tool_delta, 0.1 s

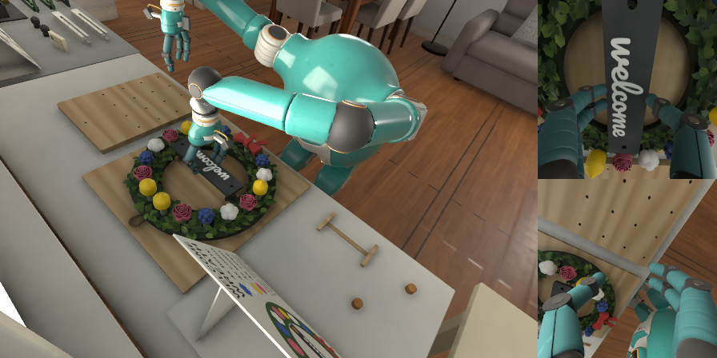R -201 457 840, 1 100 -1, 21 0 98, 60, tips 0 -39 145, 12 38 146, -12 38 146. L -74 576 551, 1 100 0, -67 0 -74, 49, tips 0 33 145, 12 -34 147, -12 -34 147. Base. Camera 1413, 12 74 67, 99 -16 0

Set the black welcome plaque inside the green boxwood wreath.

R500500500t500501500i500500500m500500500 L500500505500500500485t500468489i500525493m500525493 B500500500
